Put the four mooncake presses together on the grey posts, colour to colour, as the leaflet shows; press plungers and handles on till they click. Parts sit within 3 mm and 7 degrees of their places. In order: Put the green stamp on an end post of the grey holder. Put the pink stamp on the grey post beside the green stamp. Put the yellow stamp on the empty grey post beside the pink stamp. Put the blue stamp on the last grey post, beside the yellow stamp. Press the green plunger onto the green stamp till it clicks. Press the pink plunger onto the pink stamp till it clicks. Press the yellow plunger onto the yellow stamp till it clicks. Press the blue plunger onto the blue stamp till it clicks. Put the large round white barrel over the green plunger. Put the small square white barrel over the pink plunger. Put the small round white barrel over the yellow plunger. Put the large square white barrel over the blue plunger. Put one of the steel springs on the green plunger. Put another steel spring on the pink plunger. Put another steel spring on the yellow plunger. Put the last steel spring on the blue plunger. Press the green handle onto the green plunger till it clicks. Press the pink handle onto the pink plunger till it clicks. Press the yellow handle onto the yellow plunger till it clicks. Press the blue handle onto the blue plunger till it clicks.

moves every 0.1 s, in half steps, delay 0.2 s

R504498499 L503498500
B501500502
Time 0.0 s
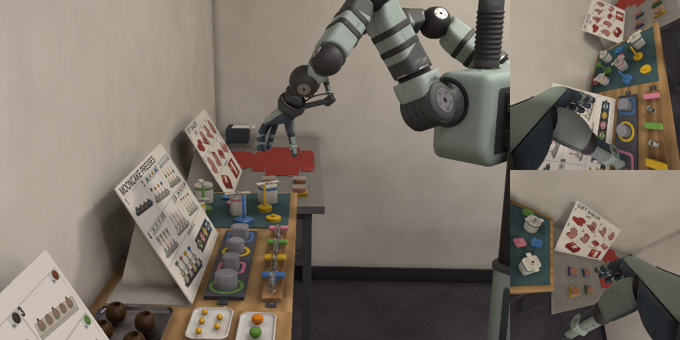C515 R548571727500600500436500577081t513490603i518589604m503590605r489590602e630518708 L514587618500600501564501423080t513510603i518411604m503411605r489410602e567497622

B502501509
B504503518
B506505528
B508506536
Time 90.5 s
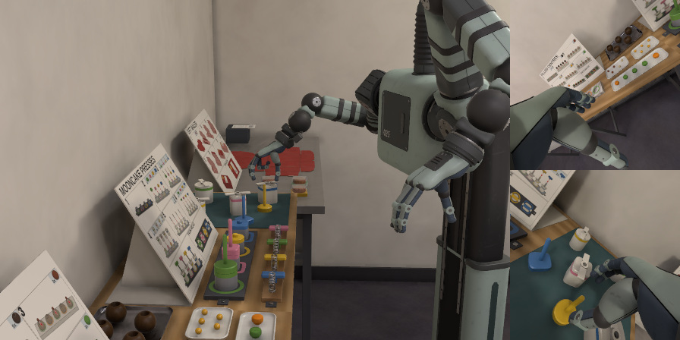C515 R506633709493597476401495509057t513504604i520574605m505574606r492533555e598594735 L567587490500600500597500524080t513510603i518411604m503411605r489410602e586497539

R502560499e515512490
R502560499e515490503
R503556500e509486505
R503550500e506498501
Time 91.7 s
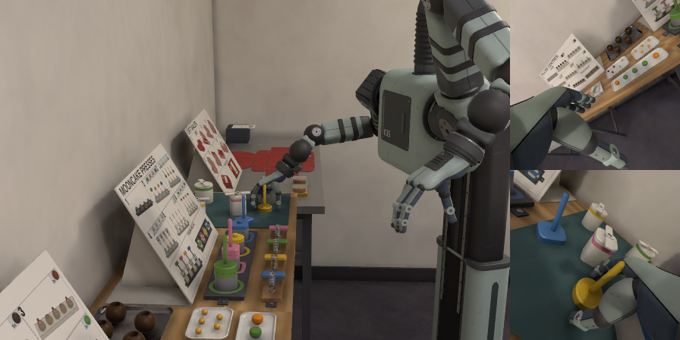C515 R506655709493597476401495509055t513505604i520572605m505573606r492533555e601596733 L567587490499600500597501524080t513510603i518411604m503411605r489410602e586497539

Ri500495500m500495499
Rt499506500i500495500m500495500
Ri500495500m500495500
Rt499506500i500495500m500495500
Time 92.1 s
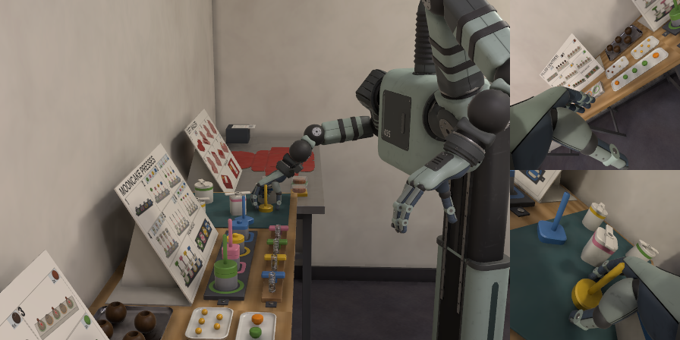C515 R506655709493597476401496509047t513506604i520565605m505566605r492533555e601596733 L567587490499600500597501524080t513510603i518411604m503411605r489410602e586497539

Ri500495500m500495500
Ri500495500m500495500
Rt500506500i500495500m500495500
Rt500502500i499500500m500495500
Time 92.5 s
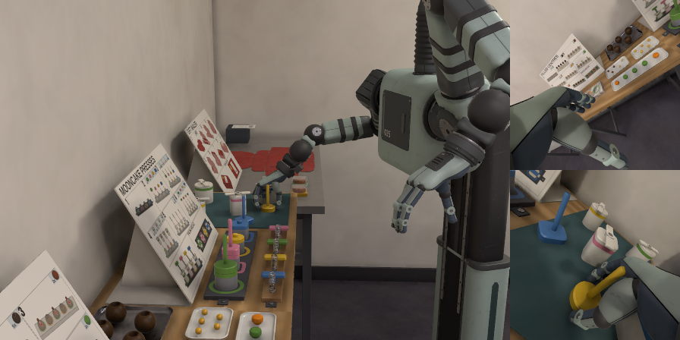C515 R506655709493597476401496509042t513506604i520560605m505561605r492533555e601596733 L567587490499600500597501524080t513510603i518411604m503411605r489410602e586497539

Rt500506500i499498499m500499499
Rt500514499i499495498m500496498r500501498
Rt501522498i499491498m500493497r500500497
Rt501524497i499491498m499492497
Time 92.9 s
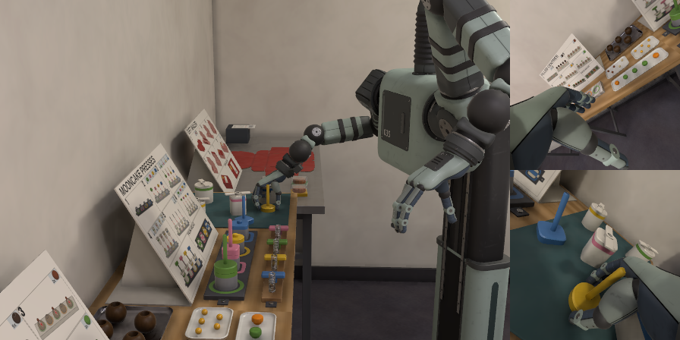C515 R506655709493597476401495509041t513505604i520558605m505559605r492533555e601596733 L567587490499600500597500524080t513510603i518411604m503411605r489410602e586497539

R500494500t501524497i499491498m499492498r500500498
R499478498i499490498m500491498r500500498
R497454497500500503500r500500498
R502432493t500519498i499490498m500491498r500500498
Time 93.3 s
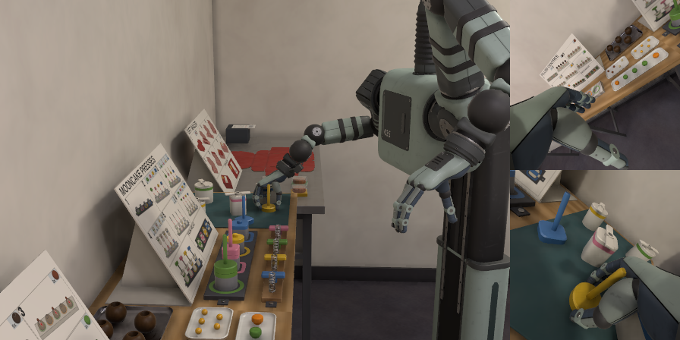C515 R506654709493597476401496509038t513508604i520557605m505559605r492534552e601595734 L567587490499600500597500524080t513510603i518411604m503411605r489410602e586497539

R506426482t500516499i499492498m499493498r500500498e495476512
R506432464r500500498e490480513
R507446442r500501498e479484512
R508460418t501518498m500492497e463482515
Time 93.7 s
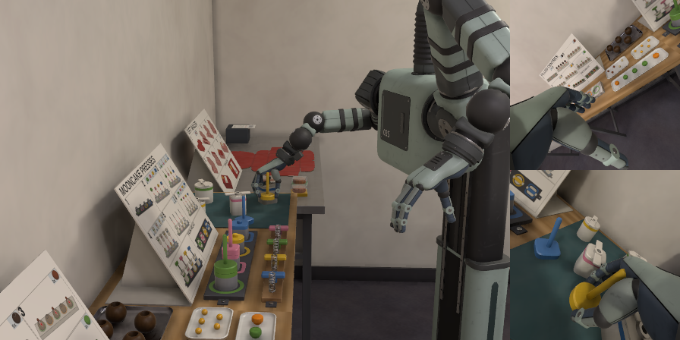C515 R506641707492597476401494509038t512507605i520557606m505559606r492534549e600590736 L567587490500600500597500524080t513510603i518411604m503411605r489410602e586497539

R507470404t502520498i499491498m500491497e446478519
R503478397t502522496i499490497m500490496r500501499e418464523
R498482396t502523496e386446521
R493488413i499489497e382456511
